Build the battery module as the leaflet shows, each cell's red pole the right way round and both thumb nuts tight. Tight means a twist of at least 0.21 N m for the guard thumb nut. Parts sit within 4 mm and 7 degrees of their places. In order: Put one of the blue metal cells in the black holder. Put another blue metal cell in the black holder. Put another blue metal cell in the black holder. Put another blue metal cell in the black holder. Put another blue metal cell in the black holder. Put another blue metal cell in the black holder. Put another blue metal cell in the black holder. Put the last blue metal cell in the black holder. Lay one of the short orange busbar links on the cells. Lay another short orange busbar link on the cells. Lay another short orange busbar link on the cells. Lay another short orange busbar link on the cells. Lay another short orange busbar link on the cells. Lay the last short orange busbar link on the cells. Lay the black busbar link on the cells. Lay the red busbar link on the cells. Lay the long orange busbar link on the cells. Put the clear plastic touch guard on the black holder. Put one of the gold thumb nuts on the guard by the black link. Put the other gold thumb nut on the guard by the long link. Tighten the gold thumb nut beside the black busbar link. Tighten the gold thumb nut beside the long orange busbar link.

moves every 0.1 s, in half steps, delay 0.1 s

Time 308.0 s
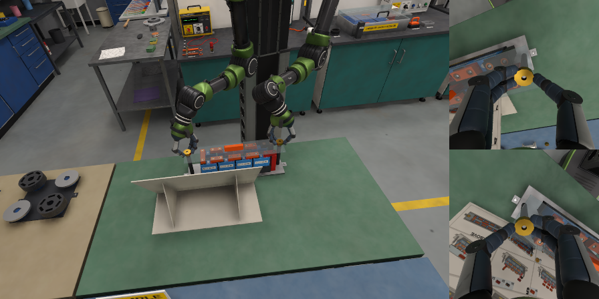C542 R447674441500600500573500568022t500478645i512518647m488517647e511621523 L544674450500600500596500471023t500522645i512482646m488483647e584617520

R501496504500560500500 L501498504500558500500
R502496503500600500500t500511497 L501498504500600500500
R502496503500630500500t500510497i500491497m500490497 L501498504498630501500
R500496503500644500500t500508498i500493498m500493498 L502498503498644501500
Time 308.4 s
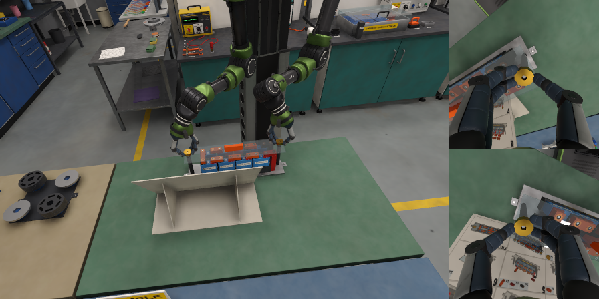C542 R447675441501600500594499535022t500477645i512517646m488516646e508622521 L544674450500600501577501437022t500522645i512482646m488484647e588619525

R500496503500652503500i500493498 L502498503498650501500
R500496503501654502500t500511497i500492497m500492497 L502498503497652500500
R500496503501654502500t500508498i500493498m500493498 L502498503496654501500
R500496503501638502500t500505499i500496499m500496499 L502498503494638502500t500493498i500507498m500507498
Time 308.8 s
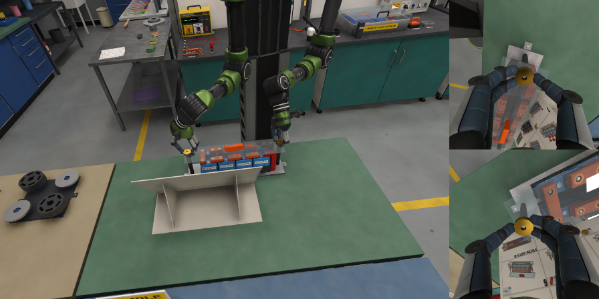C542 R447675441501600499590499457023t500477645i512518646m488516647e502623511 L544675451501600502509502400022t500522645i512482646m488484647e597622534

R500496503503600500500t500501500i500499500m500499500 L502498503495600504500t500499500i500501500m500501500
R501498504503542500500t500499500i500501500m500501500 L501500502497542502500t500501500i500499500m500499500
R501498504503468500500t500497500i500502500m500502500 L501500502498468501500t500502500i500497500m500497500
R502500503500408500500t500496500i500503500m500503500 L501500502500408500500t500503500i500496500m500496500
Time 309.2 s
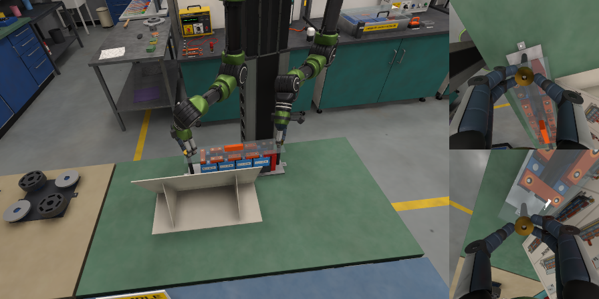C542 R447674441500600499570499428026t500476645i512520647m488519647e499622505 L544675451500600500474500403026t500524645i512481647m488482647e600622537

R502500503500368500500 L501500502500370500500t500503500
R501498502498352501500t500500499i500502499m500502499 L500498500498352501500
R500496503498346501500t500502499 L500496500497346500500i500497500m500496500
R500496503498346504500t500504501i500494500m500494500 L500496500498346497500t500495500i500506500m500506500
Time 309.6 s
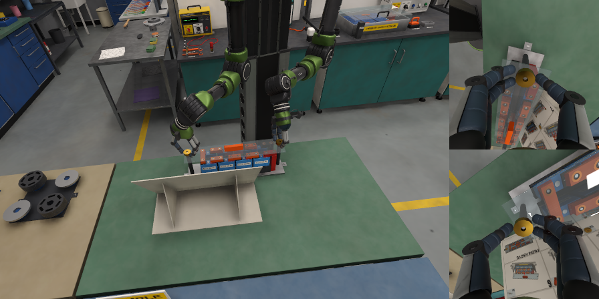C542 R447675441502600500600498491030t500474645i512522646m488521647e504622515 L544675451499600501543502410033t500527645i512477647m488478647e594621531

R500496503497348502500t500503501i500496500m500495500 L500496500498350497500t500495500i500506499
R498496501495360504500t500498501i500495500m500495500 L500496500500362497500t500495500
R497496500495398504500i500495500m500499500 L501496502500398497500t500501500i500505500m500502499
R497494500494446505500i500495500 L503496500500446497500t500498500i500501500m500503499
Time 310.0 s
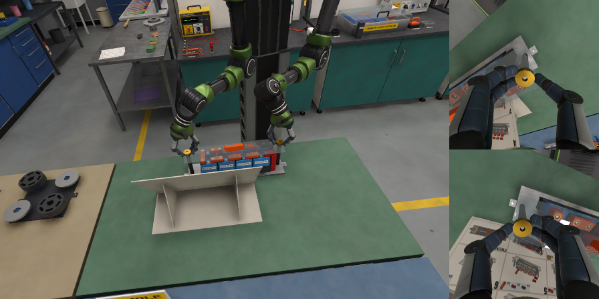C542 R447675441502600501580498560027t500473646i512517647m488517647e509622522 L543675451499600500592501461025t500524646i512482647m488483648e586618522

R498496501495516504500t500502500i500499500m500499500 L504498502502516499500t500493498i500504499m500506498
R500496503498574501500t500507498i500495498m500495498 L503498500500574500500t500488496i500507497m500510496
R500498500498616501500t500512497i500492497m500491497 L501498502500618500500t500487495i500510496m500512495
R500496500498640501500t500514496i500490496m500488496 L501498502500640500500i500510496m500512496
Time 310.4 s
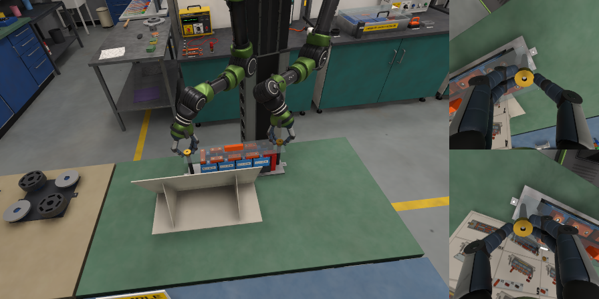C542 R447675441502600500590498543023t500476645i512515646m488517647e509622522 L544675451499600501583501444022t500522645i512483646m488483647e588619524

R500496500500650503500t500512496i500492497 L501496502497650500500
R499496498500656503500t500513496i500492497m500488496 L501496502497654500500t500488496
R497496500501656502500 L502496503496654501500
R497496500501652502500t500510497i500493498m500490497 L501496502496650501500t500490497i500508497m500509497
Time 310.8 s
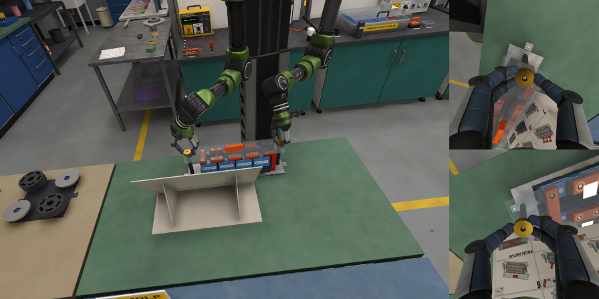C542 R447675441501600499594498466022t500477645i512515646m488516647e503623513 L544675451500600502518502402022t500522645i512483646m488484647e596621533

R498494501504618502500t500504499i500497499m500496499 L501496502494616502500t500496499i500503499m500503499
Rt500499500i500501500m500501500 Lt500501500i500499500m500499500
R497496502503498500500t500498500i500502500m500502500 L501496502497496502500t500502500i500498500m500498500
R497496502500432500500t500497500i500503500m500502500 L500498503500430500500t500503500i500497500m500497500
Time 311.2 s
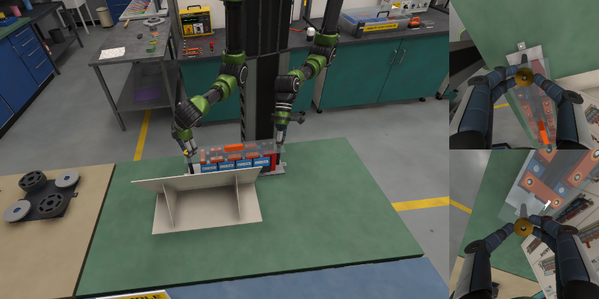C542 R447675441500600500568500427026t500475645i512517647m488519647e499622505 L544675451500600500471500404025t500524645i512481647m488482647e600622537

R500498503500382500500t500496500i500503499m500503499 L500498503501382502500t500504500i500497500m500497500
R502498503500358500500t500497500 L501498502500358500500
R502498503500348503500t500501500 L502496499499348498500
R501496504498346501500t500503500i500501500m500496500 L502496499499344498500t500498500i500503500m500505499
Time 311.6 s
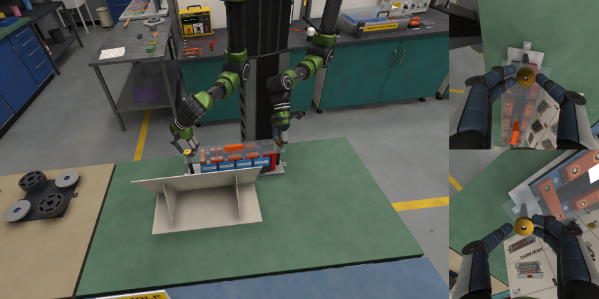C542 R447675441502600500599498483031t500472645i512520646m488521646e503623514 L544675451499600501535502406032t500527645i512478647m488479647e595621532

R501496504497348502500t500504500 L500496500499346498500t500496500i500505500m500507499
R500496503497354502500t500504500m500495500 L502498499499352498500
R498496501495384504500t500499500m500495500 L503496500499382496500t500501500i500505500m500502500
R498496501495424504500t500500501m500499500 L503496500500424497500i500505500m500500499
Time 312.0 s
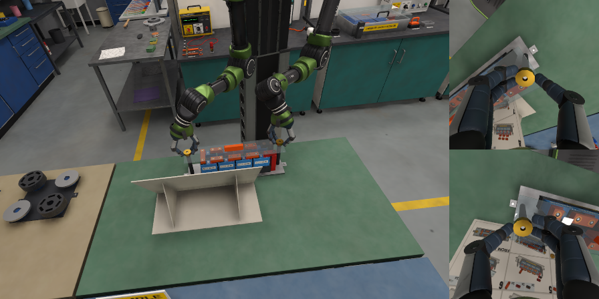C542 R447675441502600501583498556027t500475645i512521646m488517647e509622522 L543675451498600500590501457026t500525645i512483647m488482647e586618523

R500496503495490504500t500505498i500497499m500496498 L504498502500490497500t500499500i500501500m500502499
R500498503498552501500t500511497i500493498m500492497 L503498500502552499500t500493499i500504498m500507498
R500498503498602501500t500513495i500491497m500489496 L501498502500602500500t500488497i500508497m500511497
R500498503500632500500t500511496i500493498 L502498503500634500500t500488496i500510496m500512496
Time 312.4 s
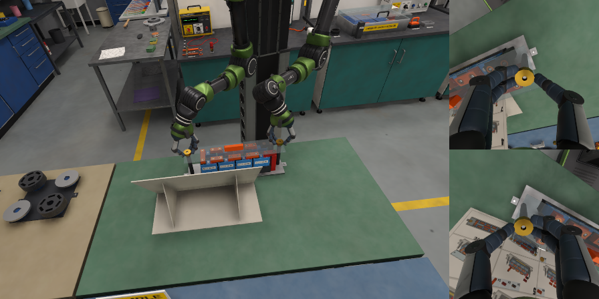C542 R447675441501600500587499549022t500478644i512518645m488517647e509622522 L544675450499600500587501450023t500523645i512483647m488483647e587618523

R500496503498648501500t500507498i500496499m500492497 L502498503498648501500t500489496i500511496m500512496
R500496503500654503500i500497500 L502498503497654500500
R500496503500656503500 L502498503497656500500
R500496503501656502500 L502498503496656501500
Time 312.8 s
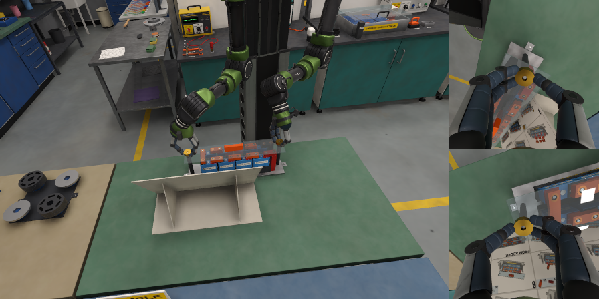C542 R447675441501600499596499473023t500477644i512517646m488517646e503623514 L544675451500600502526502403022t500523644i512484646m488484647e595621532

R500496503503632500500t500504499i500498499m500496499 L503496500494632502500t500494498i500505498m500505498
R500496503503592500500t500499500i500500499m500499500 L503496500494592502500t500499500i500499500m500499500
R501496504503526500500t500498500i500501500m500501500 L503496500496526501500t500501500i500498500m500498500
R501496504501454502500t500497500i500503500m500502500 L501498502498456501500t500503500i500497500m500498500
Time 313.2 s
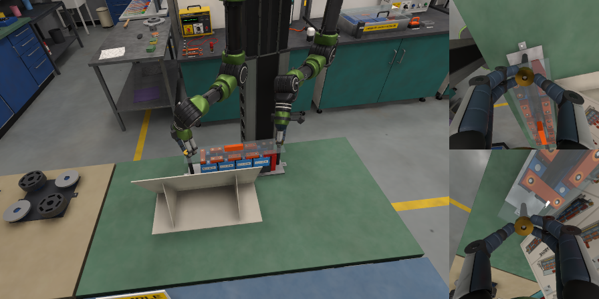C542 R447675441500600499567499426025t500476645i512519645m488519647e498622505 L544675451500600500470500404025t500524645i512482647m488482647e600622537

R500498503500398500500t500497500m500502499 L501498502500398500500t500504500i500497500m500497500
R502498503500366500500t500499500 L500498503500366500500
R502498503500350500500t500502500 L500496500497350500500i500497500m500497500
R501498502498346501500t500502500i500502500m500504500 L500498500497346500500t500500501i500496500m500495500
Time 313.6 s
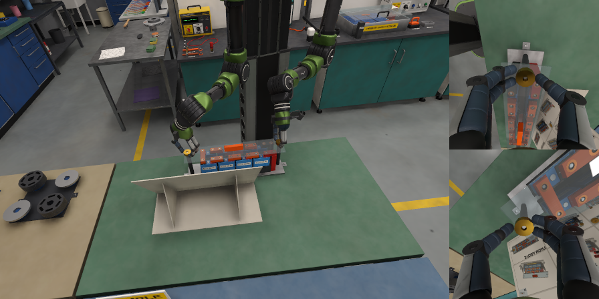C542 R447675441502600500597498475029t500475645i512521646m488520646e503623513 L544675451499600502527502404031t500527645i512479647m488479647e596621533

R500496503497346502500t500503501i500497501m500496500 L500498497497346500500t500497501i500505500m500506500
R498496501495350504500t500498501i500497501m500496500 L502498499499350498500i500505500m500506500
R498494501495368504500 L502496499500368497500t500495500
R499494498494406505500i500495500m500496500 L503496500500406497500t500498500i500506500m500506500
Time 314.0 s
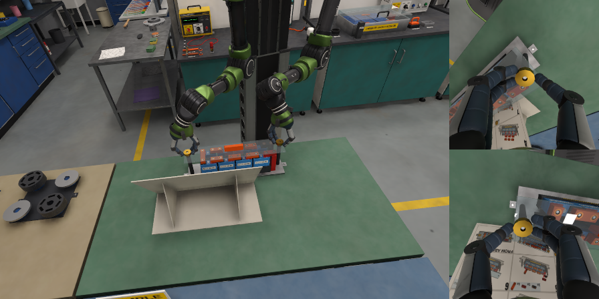C542 R447675441502600502586497550028t500473646i512519647m488518646e509622522 L544675451498600500587501451026t500525646i512482647m488482647e587618524

R497494500495460504500i500495500m500496500 L504496502500460497500t500500499m500501500
R500496503497528502500t500502500i500499500m500499500 L502498503500528497500t500497499i500502499m500504498
R500498503498582501500t500507498i500496498m500497498 L502498503502584499500t500492498i500505498m500507497
R500498500498622501500t500512496i500492496m500493497 L501500502500624500500t500488497i500509496m500511496
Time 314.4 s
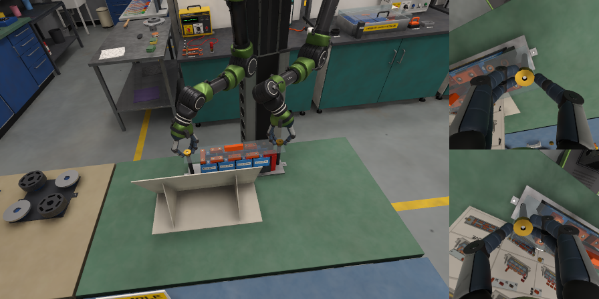C542 R447675441501600500584499554025t500475645i512517647m488517646e509622522 L544675451499600500590501456024t500523645i512483647m488482647e586618523

R500498500500642503500t500513496i500491497m500491497 L502498503500644500500t500487496i500511496m500512496
R500496500500652503500i500492497 L502498503497652500500
R498496501500656503500i500492497m500491497 L502498503497656500500
R498494501501656502500 L502498503496656501500
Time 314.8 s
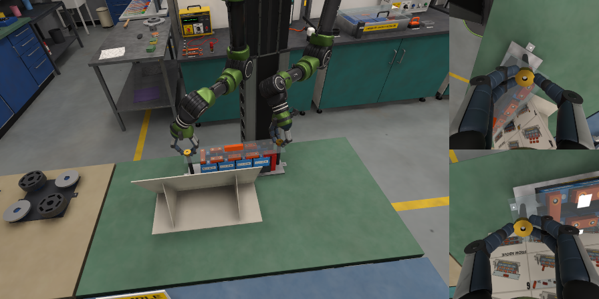C542 R447675441501600499598498482022t500477645i512516646m488516646e504623515 L544675451500600502534502406022t500523645i512484647m488483647e595621532

R498494501501646502500t500508498i500494498m500494498 L501496502496646501500t500491497i500507497m500508497
R498494501504610502500t500502500i500498500m500498500 L501496502495608504500t500497499i500502499m500502499
R498494501503558500500t500499500i500501500m500501500 L501496502495556504500t500501500i500499500m500499500
R500496503503482500500t500497500i500502500m500502500 L501496502497482502500t500502500i500498500m500498500
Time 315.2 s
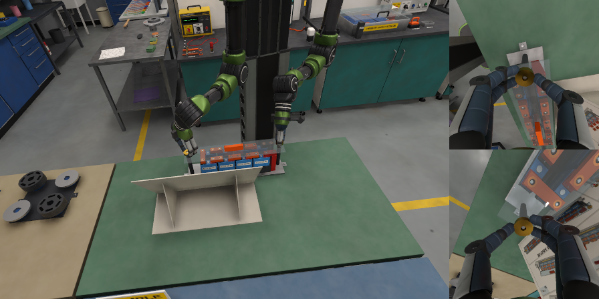C542 R447675441500600499568500427024t500476645i512518647m488517647e499623505 L544675451500600501472501404024t500524645i512483647m488482647e600622537

R500498503500418500500t500496499i500503499m500503499 L501498502498420501500t500503500i500497500m500497500
R501498504500374500500t500497500 L501498502500376500500t500504500i500496500m500496500
R501498504500354500500t500501500 L500498500500356500500
R501498504498346501500t500503500 L499496498499348498500i500497500
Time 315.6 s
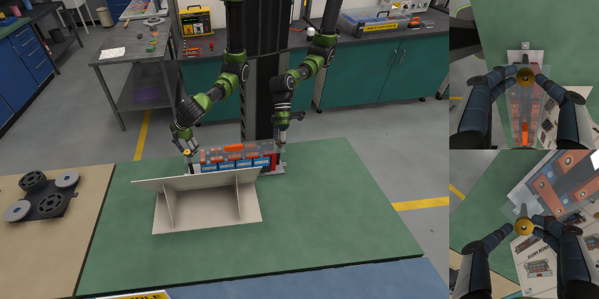C542 R447675441501600500595499467030t500473645i512520646m488520646e502623512 L544675451499600501520502402032t500528645i512479647m488478647e597622534

R501498502498346501500t500503501i500497501m500497501 L500496497499346498500t500496500i500506499m500507499
R500496503497348502500t500503501 L502496499498348497500i500506499m500507499
R498496501495358504500t500504501i500497501m500497501 L503496500499356496500i500505500m500507499
R498494501494394505500t500499500i500495500m500495500 L503496500499392496500t500496500i500499500m500506499
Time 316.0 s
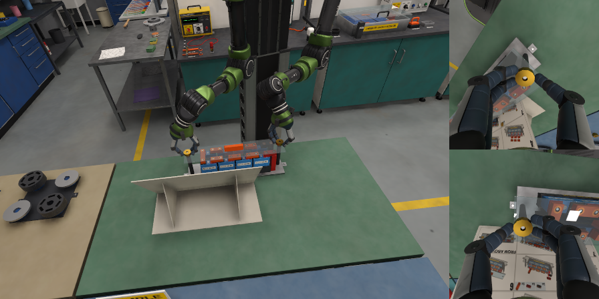C542 R447675441502600502589497545026t500475646i512518647m488518647e508622521 L544675451498600500584501445026t500525645i512482647m488483647e588619525

R499496498494436505500i500495500m500494500 L503496500500434497500t500498499i500502499m500502499
R500496500i500498499m500499499 L504498502t500493498i500506498m500505498
Rt500508498i500496498m500497498 Lt500488496i500510497m500509497
R498496501498496501500t500513497i500492497m500493497 Lt500488496m500511496
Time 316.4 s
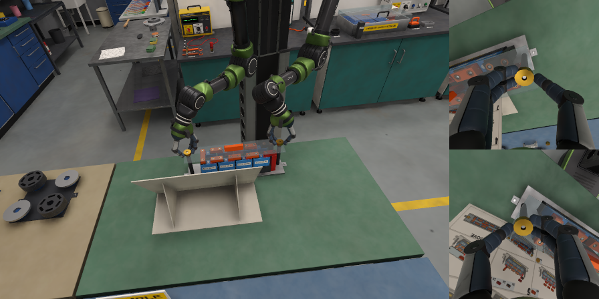C542 R447675441500600500574500567025t500475646i512518647m488517647e511621523 L544675450500600499596500471024t500523645i512482646m488482647e585617521

Rt500516495i500489496m500489496 Li500511497m500512496
Rt500513496i500488496m500488496 Lt500491497i500509497m500511496
R500496503500504500500 L502498503500504500500t500493498i500508497m500509497
R502498503500538500500 L502498503500538500500
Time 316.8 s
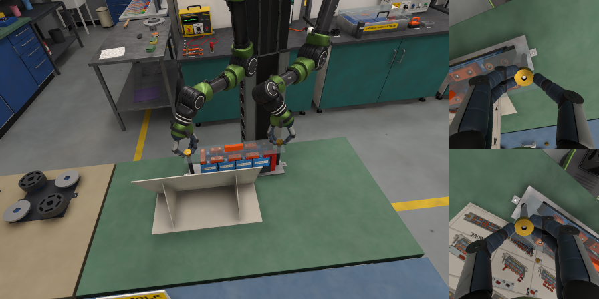C542 R447675441500600500574500568022t500478645i512518647m488517647e511621523 L544675450500600500596500471023t500523645i512483646m488483647e584617520

R502498503500580500500 L501498502500580500500t500492498m500510497
R502498503500618500500t500511496m500489496 L501498504500618500500t500490498i500510497
R500496503500638500500t500509497i500491497m500492497 L501498504500640500500t500489496i500511496m500511496
R500496503501648502500 L502498503497648500500
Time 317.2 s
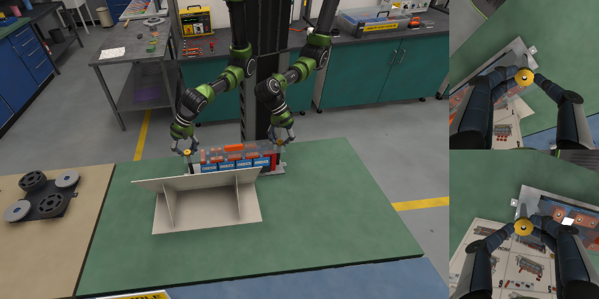C542 R447675441501600500597499526023t500476645i512516647m488516646e507622520 L544675451499600501571501429023t500523645i512483646m488484647e590619527

R498496501500652503500i500493497m500493498 L502498503497652500500
R500496503500654503500 L502498503496652501500i500510497
R500496503501652502500t500509498i500493498m500494498 L502498503497650502500t500490497i500508497m500508497
R500496503501620502500t500503499i500497499m500497499 L501498502495618504500t500496499i500503499m500503499
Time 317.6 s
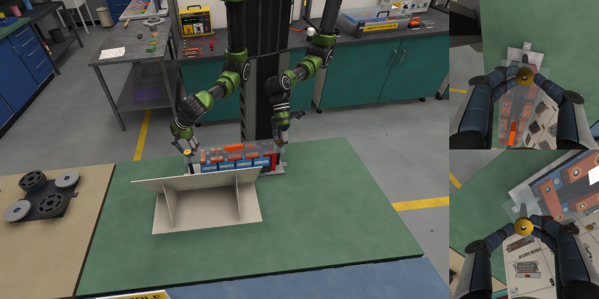C542 R447675441501600499586499449023t500477645i512517647m488517647e501623510 L544675451501600502499502400023t500524644i512483646m488484646e598622535

R500498503503576500500t500499500i500500501m500500499 L501498502495574504500t500501500i500499500m500499500
R500498503503502500500t500498500i500501500m500501500 L501498502497502502500t500502500i500498500m500498500
R500498503502436499500t500496500i500502500m500502500 L501500502498436501500t500503500i500497500m500497500
R501500504500386500500t500496500i500503499m500503500 L501500502500386500500
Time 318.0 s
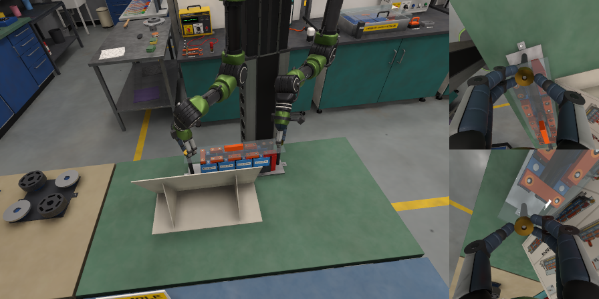C542 R447675441500600500574500433027t500475645i512519647m488519647e499623506 L544675451500600501480501402028t500526645i512481646m488481647e600622537

R501500504500360500500t500498500i500503499 L500500503500360500500
R502498503498348501500t500501500 L500496500499350498500i500496500m500495500
R501496502498344501500i500497500m500497500 L500496500499346498500t500499501i500502500m500502500
R501496502497346502500t500505500i500495500m500494500 L500496497498346497500t500497501i500505500m500505500
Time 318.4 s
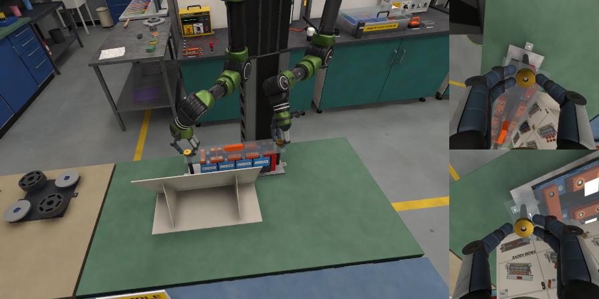C542 R447675441502600501600498501031t500473645i512521646m488521647e505622517 L544675451499600501551502414032t500527645i512478646m488478647e593621530

R498496501495350504500 L502496499498350497500i500505500m500505500
R498496501494378505500t500501500i500495500m500494500 L502496499499378496500t500495500i500505500m500505500
R498494501494418505500t500499500i500495500m500499500 L501496502500418497500t500495500i500499500m500500499
R498496501495482504500i500495500m500500499 L501496502502482499500t500497499i500503499m500502499
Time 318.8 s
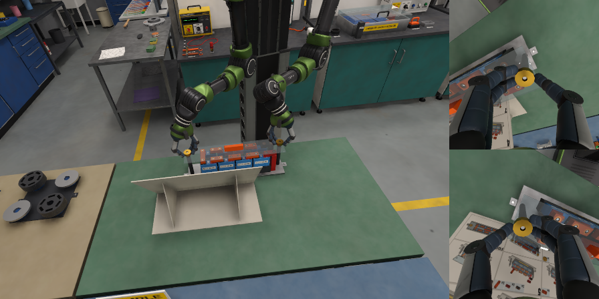C542 R447675441501600501577498564025t500474646i512517647m488517648e510621523 L544675451499600499594500466025t500524646i512481647m488482647e585617521

R498496501497546502500t500505499i500498499m500495498 L502498503502546499500t500493498i500507498m500506498
R498496501498598501500t500510497i500494497m500491497 L502498503500598500500t500492497i500510497m500508498
R498496501498630501500t500514496i500491496m500488496 L501498504500630500500
R498496501500646503500t500513496m500487496 L502498503500646500500t500492497i500510497m500507498
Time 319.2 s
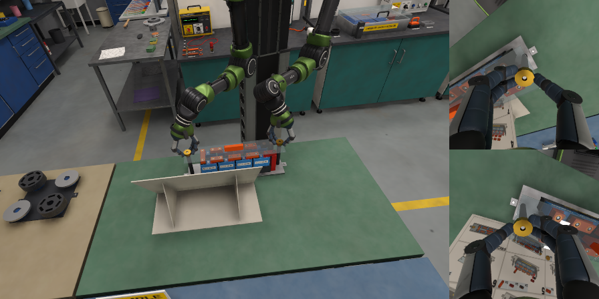C542 R447675441502600500594498535022t500476645i512515646m488517647e508622521 L544675451499600501577501436023t500523645i512482647m488484646e589619525

R498496501500654503500t500510497i500493497m500489496 L502498503497652500500t500490497m500508498
R498496501501656502500t500508498i500495498m500490497 L502498503497654500500t500489496i500511496
R498496501501656502500t500509497i500494497m500489496 L502496503496654501500t500487496i500512496m500509497
R498494501501636502500t500505499i500496499m500494498 L501496502496636501500t500493498i500506498m500505498
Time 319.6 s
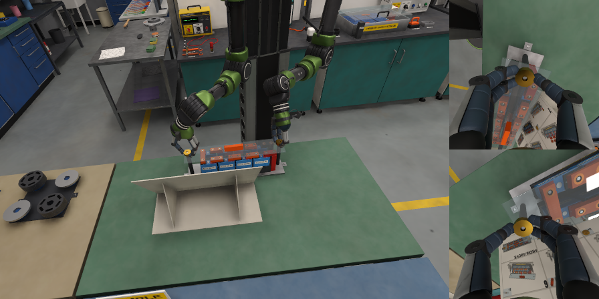C542 R447675441501600499590498456022t500477645i512515646m488517647e502623511 L544675451501600502508502400022t500523645i512483647m488485646e597622534

R498494504504596502500t500501500i500499500m500499500 L503496500495596504500t500499500i500501500m500501500
R498494504503536500500t500498500i500501500m500501500 L501496502497534502500t500502500i500498500m500498500
R500496503502462499500t500497500i500502500m500502500 L501496502497462502500t500503500i500497500m500497500
R500498503500404500500t500496500i500503499m500502499 L501498502500404500500t500504500i500497500m500497500
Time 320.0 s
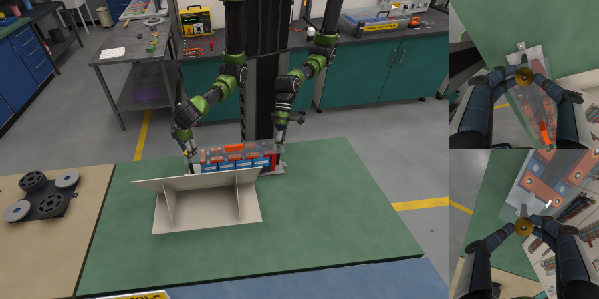C542 R447675441500600500570500429027t500475645i512518647m488520648e499623505 L544675451500600500475500403027t500525645i512480647m488482647e600622537

R501498502500366500500m500502499 L501500502500368500500i500497500m500497500
R502498503498350501500t500501500 L500498500500352500500t500502500
R502498503498344501500 L500498500497346500500i500496500m500495500
R501498502497346502500t500504500i500496500m500494499 L500496500498346497500t500495500i500506499m500506499
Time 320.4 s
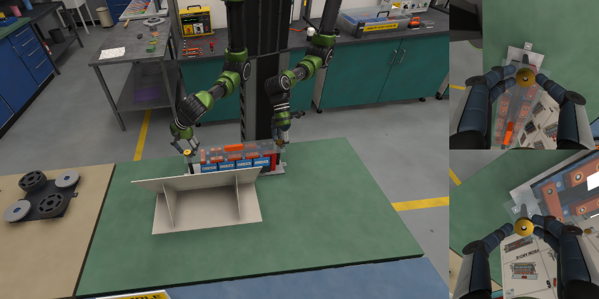C542 R447675441502600501600498493030t500474645i512520646m488522647e504622516 L544675451499600501544502410033t500528645i512477647m488479647e594621531

R500498503497350502500t500504501m500494500 L502496499498348497500t500495500m500506499
R498496501495364504500t500499501 L502496499500364497500m500505500
R498496501495402504500i500496501m500495500 L501496502500402497500t500501500i500505500m500499500
R499494498495452504500t500505498i500499499m500498499 L502498503500454497500t500499500i500501500m500501500
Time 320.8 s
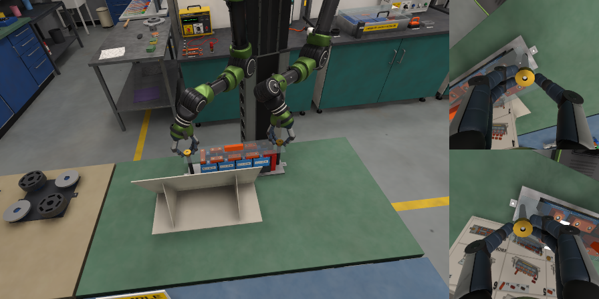C542 R447675441501600501580498561026t500474646i512517647m488517647e510622522 L543675451499600500593501462025t500524646i512483647m488482647e585617522

R500496500497522502500t500510497i500495498m500494498 L502498503500522497500t500494498i500504498m500505498
R500496500498578501500t500514495i500491496m500491496 L501498502500578500500t500489496i500507497m500509497
R501496502498618501500t500513496m500490496 L501498502500620500500t500487495i500510496m500511496
R501496502498640501500t500511497 L502498503500640500500t500490497i500508497m500508497
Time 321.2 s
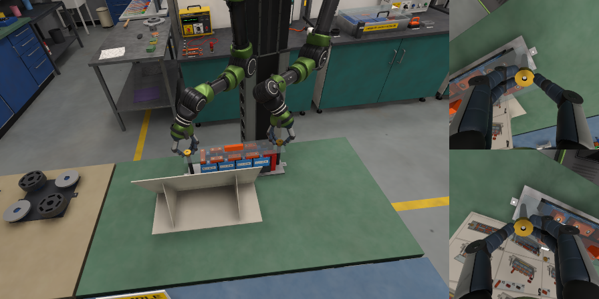C542 R447675441501600501591498541022t500478645i512517646m488516647e508622521 L544675451499600501582501442022t500522644i512483646m488483646e588619525

R500496503500650503500t500508498i500494498m500493497 L502498503498650501500
R498496501500656503500t500510497i500493498m500492497 L502496503497654500500i500508497
R498494501500656503500t500511497 L502496503496656501500t500490497i500509497m500509497
R498494501501650502500t500508498i500494499m500493498 L501496502496648501500t500492498i500507498m500507498
